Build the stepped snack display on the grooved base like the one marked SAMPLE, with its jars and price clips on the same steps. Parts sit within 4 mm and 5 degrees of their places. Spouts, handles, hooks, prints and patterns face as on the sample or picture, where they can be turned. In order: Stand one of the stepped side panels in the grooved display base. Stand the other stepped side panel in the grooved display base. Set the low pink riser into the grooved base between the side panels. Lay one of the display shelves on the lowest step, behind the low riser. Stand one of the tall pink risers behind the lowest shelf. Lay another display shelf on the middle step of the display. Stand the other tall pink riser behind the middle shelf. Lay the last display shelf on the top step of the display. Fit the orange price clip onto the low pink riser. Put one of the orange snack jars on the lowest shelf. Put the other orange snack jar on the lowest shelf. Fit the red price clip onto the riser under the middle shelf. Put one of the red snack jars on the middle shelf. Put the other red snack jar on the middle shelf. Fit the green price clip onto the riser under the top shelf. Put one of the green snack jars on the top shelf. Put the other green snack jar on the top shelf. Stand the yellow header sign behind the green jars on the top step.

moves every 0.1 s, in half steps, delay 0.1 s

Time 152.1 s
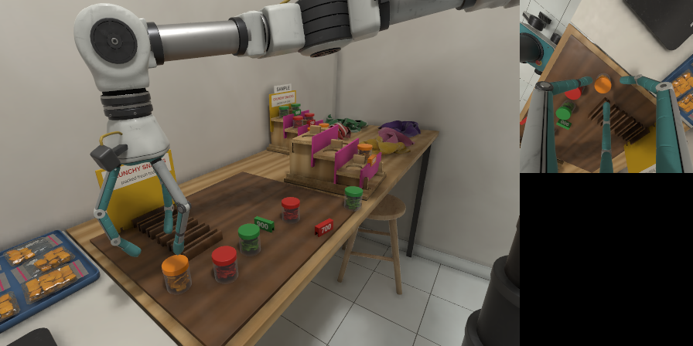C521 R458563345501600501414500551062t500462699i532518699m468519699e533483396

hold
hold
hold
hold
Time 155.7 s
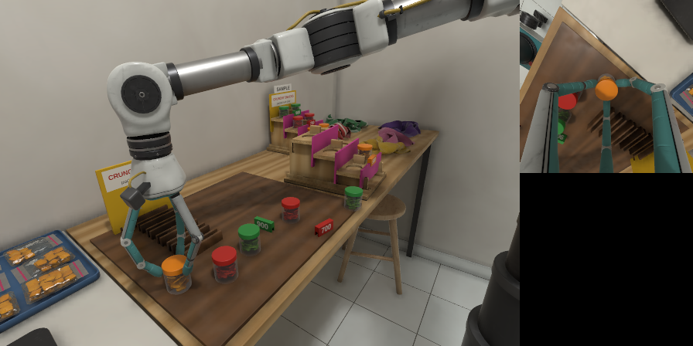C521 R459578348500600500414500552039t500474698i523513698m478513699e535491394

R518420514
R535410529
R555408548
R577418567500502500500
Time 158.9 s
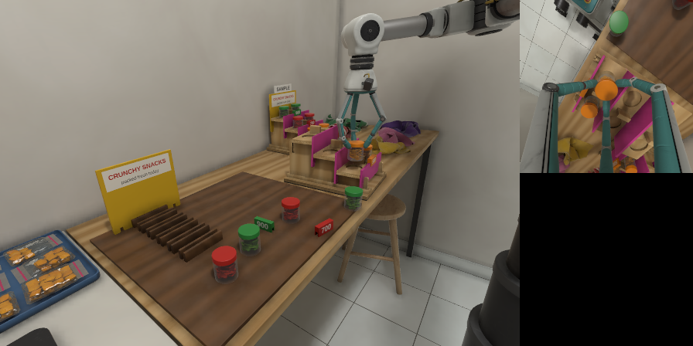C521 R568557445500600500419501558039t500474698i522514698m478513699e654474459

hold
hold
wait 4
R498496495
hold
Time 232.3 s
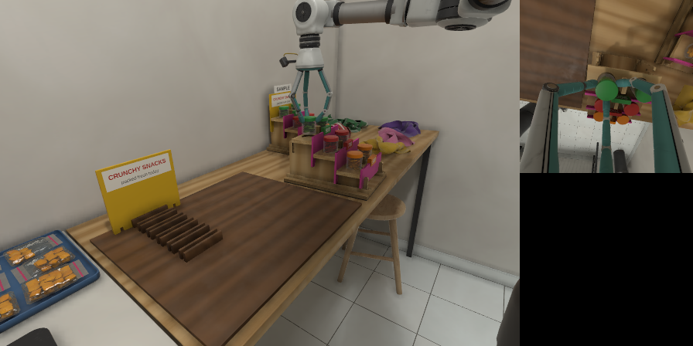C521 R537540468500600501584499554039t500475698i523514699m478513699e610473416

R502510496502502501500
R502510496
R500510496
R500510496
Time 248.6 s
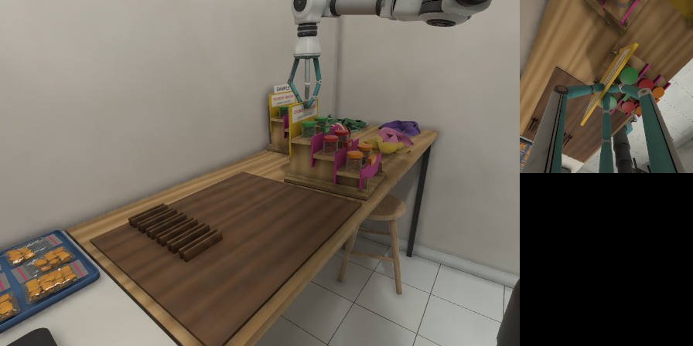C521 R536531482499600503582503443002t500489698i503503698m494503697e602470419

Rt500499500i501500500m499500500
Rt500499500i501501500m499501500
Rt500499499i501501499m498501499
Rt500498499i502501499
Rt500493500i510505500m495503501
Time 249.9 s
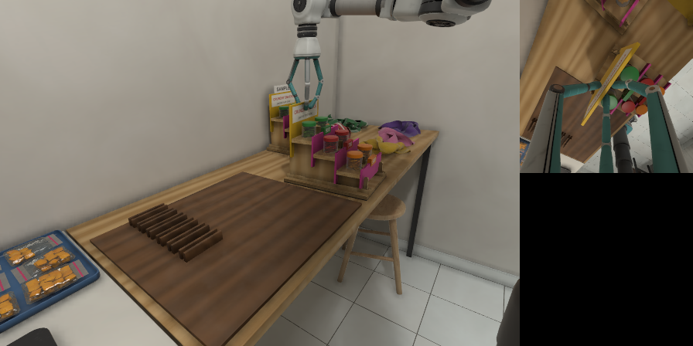C521 R536532482499600503582503443023t500482699i515509699m485509699e602470419

R512430488t500491500i508504500m492505500
R526420476t500487500i511506500m489506500
R551424459t500491500
R569436443
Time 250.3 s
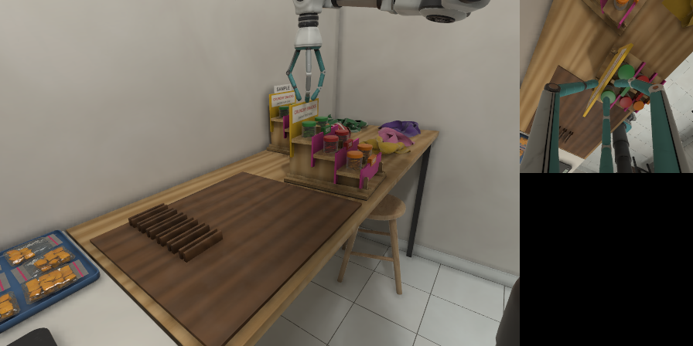C521 R538524481499600503582503443040t500473699i523513699m477513699e603467418

R572454442
R559468452
R536480468
hold
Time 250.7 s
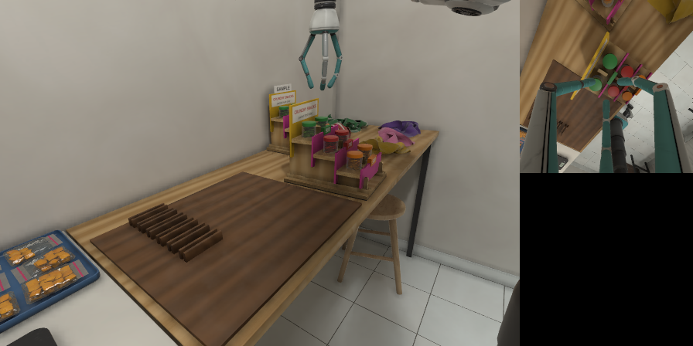C521 R548515473498600504582503443050t500469699i527516699m473515700e615465415

hold
hold
hold
hold
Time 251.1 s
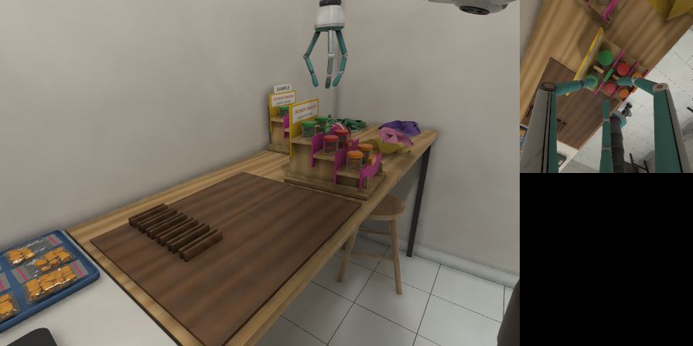C521 R550514472499600503582503443050t500469699i527516699m473515700e618465414

hold
hold
hold
hold
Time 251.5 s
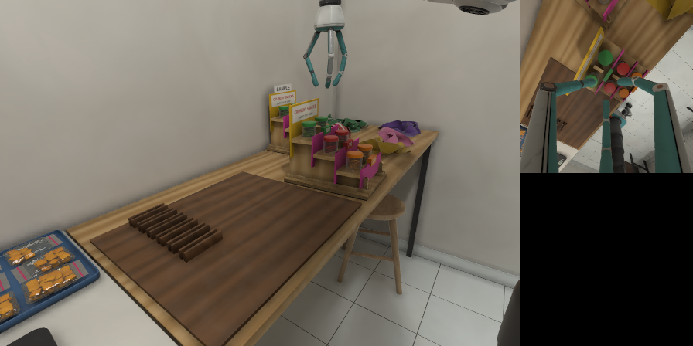C521 R550514472499600503582503443050t500469699i527516699m473515700e617465414

hold
hold
hold
hold
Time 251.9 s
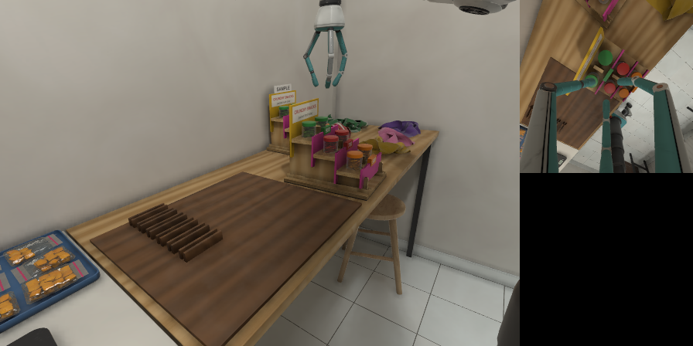C521 R550514472499600503582503443050t500469699i527516699m473515700e617465414

done
